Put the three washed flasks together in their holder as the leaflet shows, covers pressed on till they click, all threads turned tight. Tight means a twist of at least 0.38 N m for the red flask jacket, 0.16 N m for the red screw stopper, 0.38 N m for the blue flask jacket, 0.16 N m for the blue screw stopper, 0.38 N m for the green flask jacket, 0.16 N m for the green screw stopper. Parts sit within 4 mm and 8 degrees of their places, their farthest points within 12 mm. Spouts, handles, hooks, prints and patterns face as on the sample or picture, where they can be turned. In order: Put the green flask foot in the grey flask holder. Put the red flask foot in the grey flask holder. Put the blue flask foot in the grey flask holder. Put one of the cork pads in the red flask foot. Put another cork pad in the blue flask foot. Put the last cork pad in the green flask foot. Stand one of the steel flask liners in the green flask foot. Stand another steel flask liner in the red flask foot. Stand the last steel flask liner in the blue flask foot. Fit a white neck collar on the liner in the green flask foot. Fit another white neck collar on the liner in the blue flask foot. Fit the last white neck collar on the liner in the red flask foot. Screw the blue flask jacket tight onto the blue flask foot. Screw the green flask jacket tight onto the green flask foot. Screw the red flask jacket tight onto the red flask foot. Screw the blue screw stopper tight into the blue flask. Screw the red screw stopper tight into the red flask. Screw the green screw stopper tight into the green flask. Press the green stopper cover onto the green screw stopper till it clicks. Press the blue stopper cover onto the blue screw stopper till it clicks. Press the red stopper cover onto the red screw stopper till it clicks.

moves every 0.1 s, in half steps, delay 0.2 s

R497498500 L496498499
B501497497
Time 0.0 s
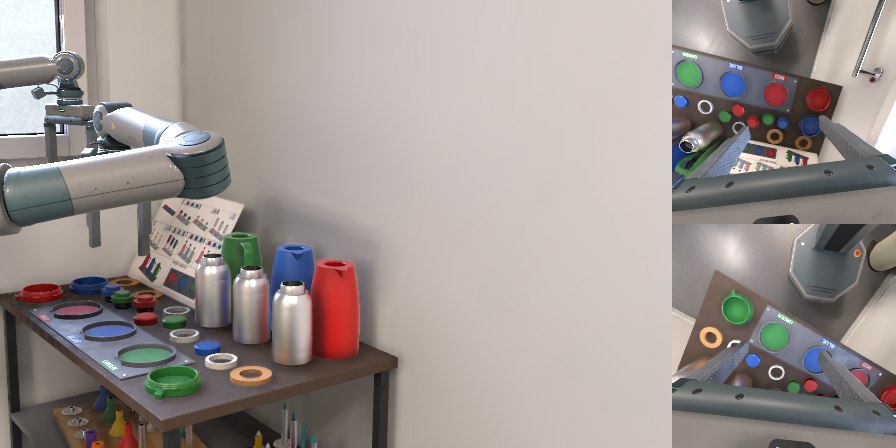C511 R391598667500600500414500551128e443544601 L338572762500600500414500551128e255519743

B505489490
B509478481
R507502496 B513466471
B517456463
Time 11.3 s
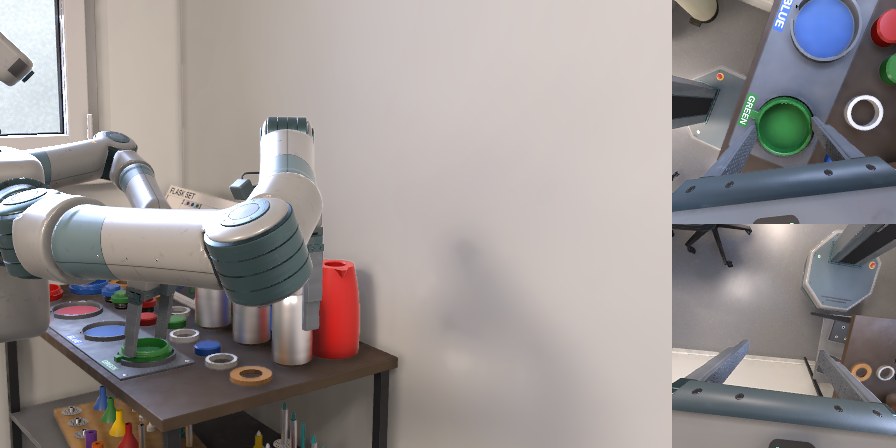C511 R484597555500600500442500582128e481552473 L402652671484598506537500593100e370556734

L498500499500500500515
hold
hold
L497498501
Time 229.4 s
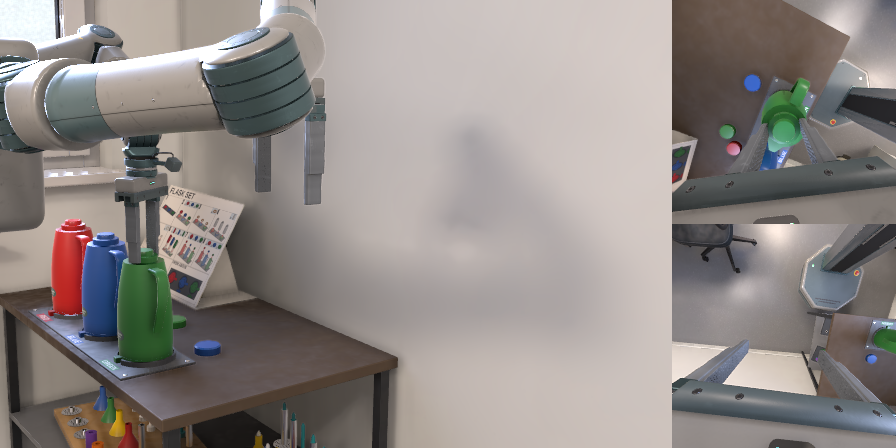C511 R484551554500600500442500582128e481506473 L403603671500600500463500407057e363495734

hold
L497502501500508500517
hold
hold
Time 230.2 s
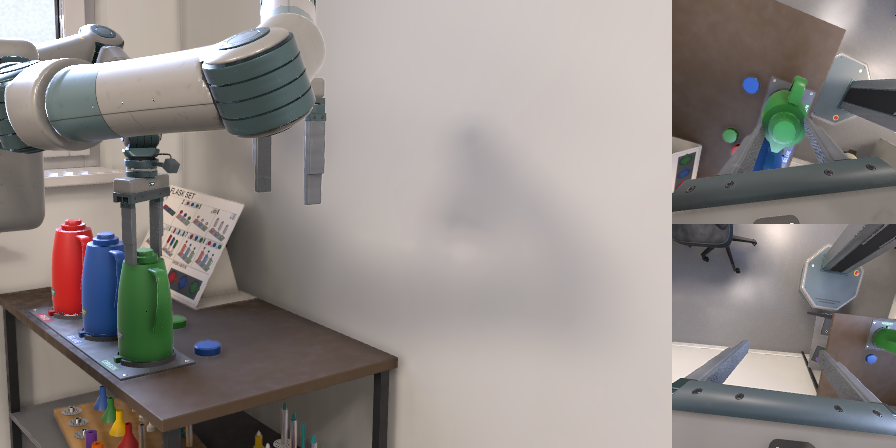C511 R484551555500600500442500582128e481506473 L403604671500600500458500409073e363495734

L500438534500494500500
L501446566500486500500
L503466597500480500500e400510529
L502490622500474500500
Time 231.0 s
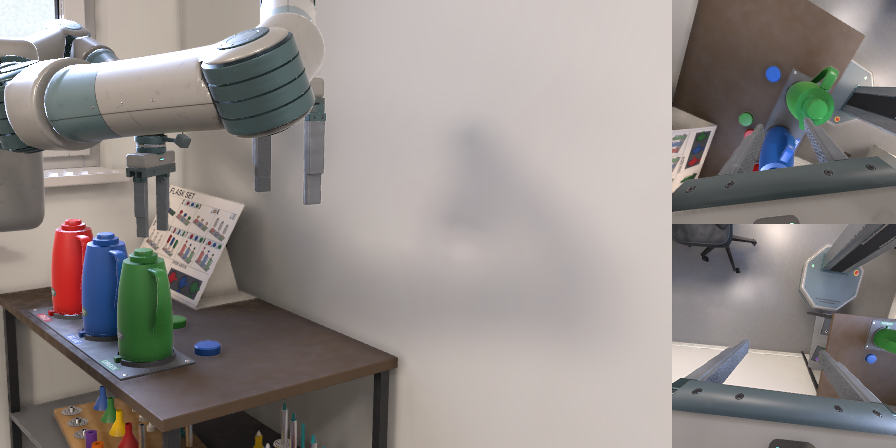C511 R484550555500600500442500582128e481506473 L404594695500600499475499403073e337495740

L503550625503464499500e465544508
L505566615503464499500
L504586599503464499500
L504604576503464499500
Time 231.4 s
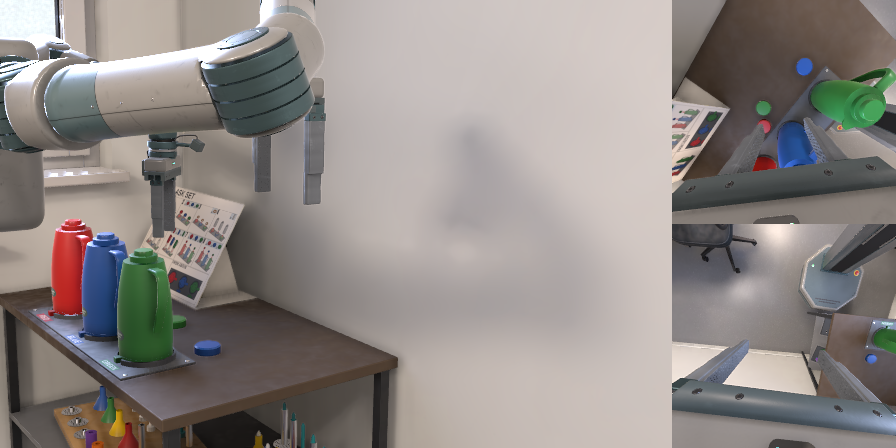C511 R484550555500600500442500582128e481506473 L405600717500600499496499400073e329503742

L502618552503464499500e531556503
L500628530503466499500e531572503
L500632513503468499500e532586499
L499628502503472499500e529582498
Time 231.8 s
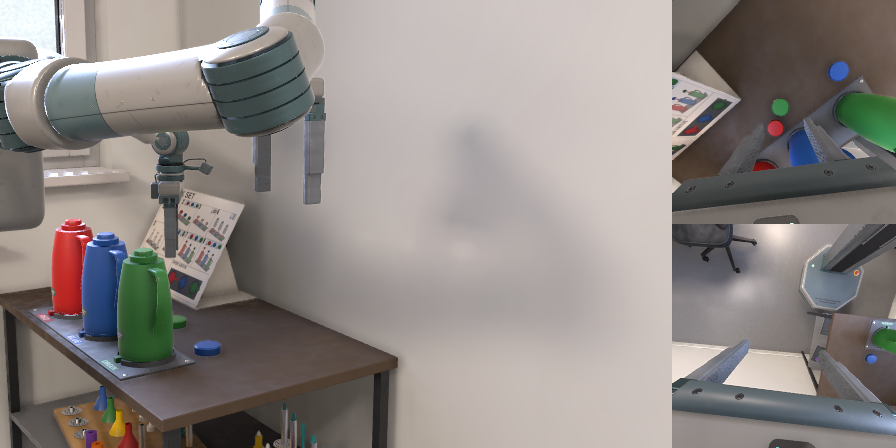C511 R484551555500600500442500582128e481506473 L406619731500600499518499402073e332513743

L499618497501476498500
L499598497501480498500
L499574497501486498500
L499548497
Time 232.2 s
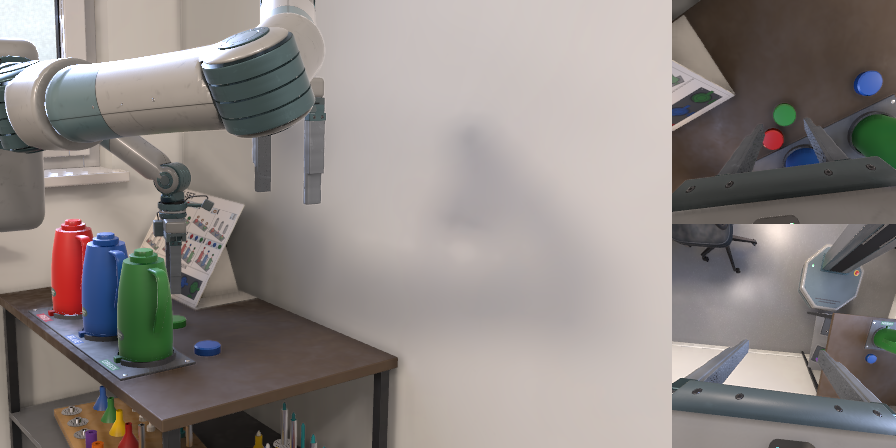C511 R484550555500600500442500582128e481506473 L406641732500600499534500406073e337526742

L499522497501496498500
hold
L498500499
hold
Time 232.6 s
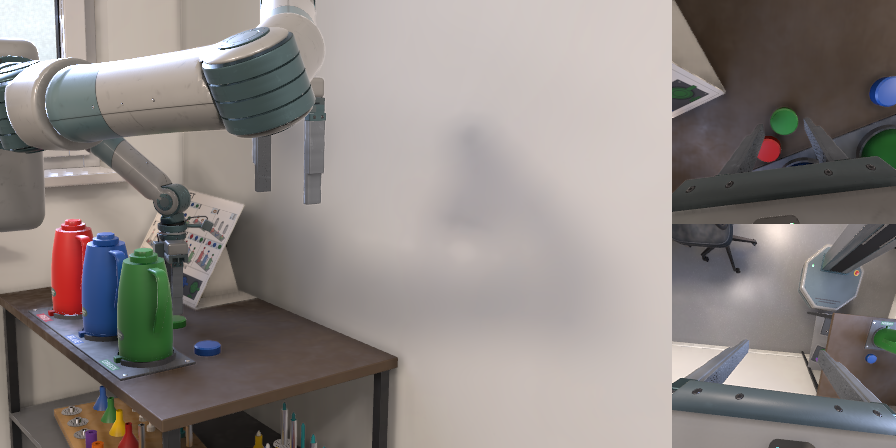C511 R484550555500600500442500582128e481506473 L406649732500600500539500408073e338530742

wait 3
L499498497
hold
hold
L501498498
hold
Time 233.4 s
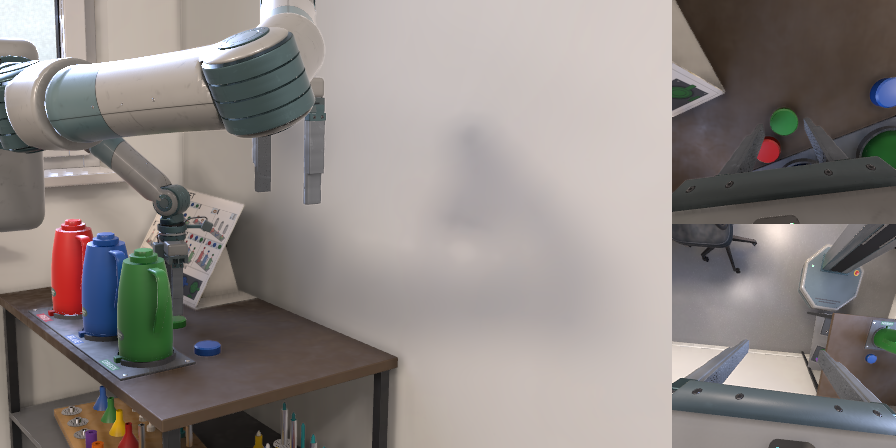C511 R484550555500600500442500582128e481506473 L406649731500600500539499408073e338530742

hold
L496510499
L496522499502500501500
L496532499
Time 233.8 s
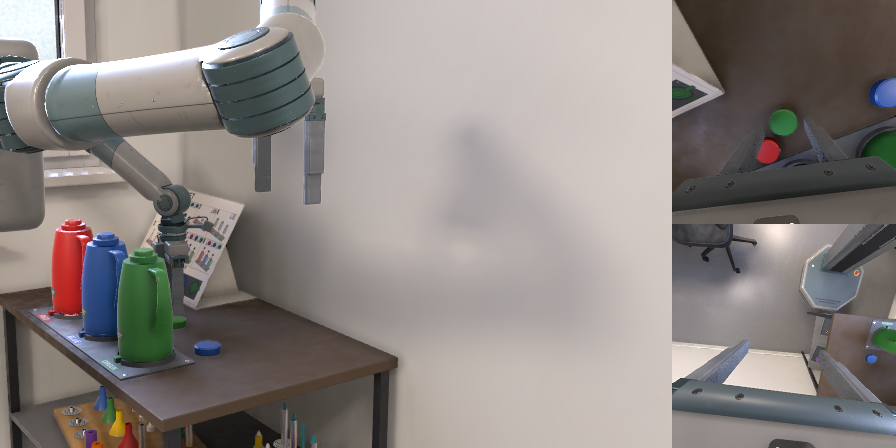C511 R484550555500600500442500582128e481506473 L406649731500600500539499408073e339530742

L498536499
L500530500
L498522499
L498510499
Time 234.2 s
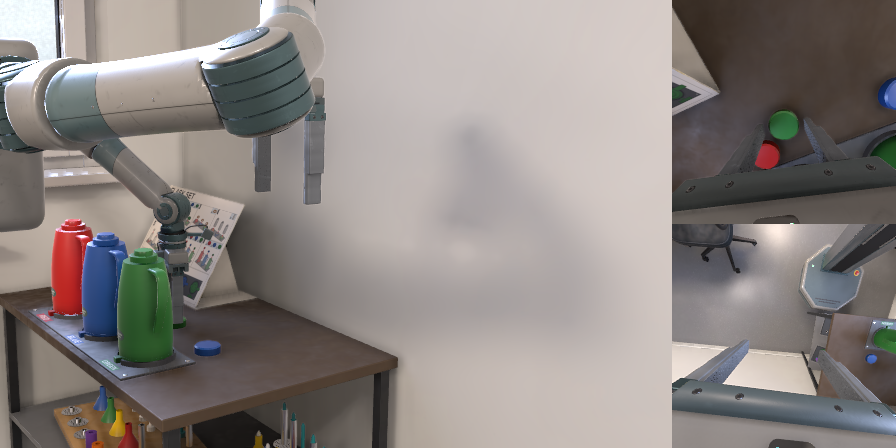C511 R484550555500600500442500582128e481506473 L406656731500600500539500408073e341534741

L498504499
hold
hold
hold
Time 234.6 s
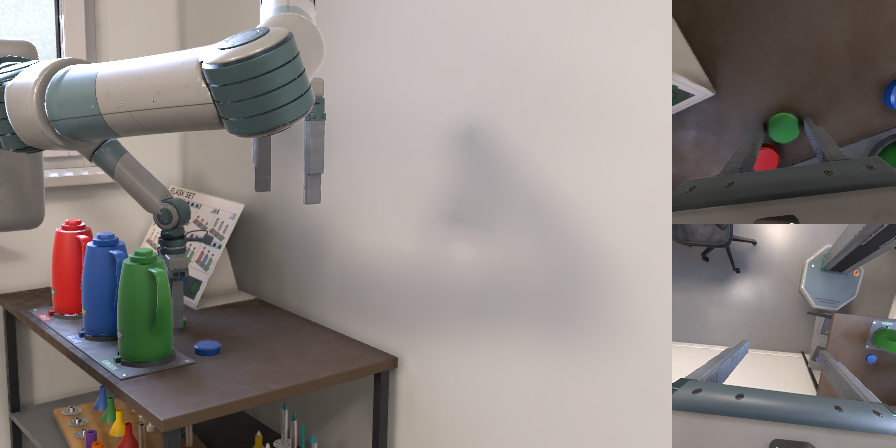C511 R484550555500600500442500582128e481506473 L406657731500600500539500408073e341535741

L498498499500500500460
L498498499500500500460
L498498499500500500460
L498498499500500500490
L498488499500500500490
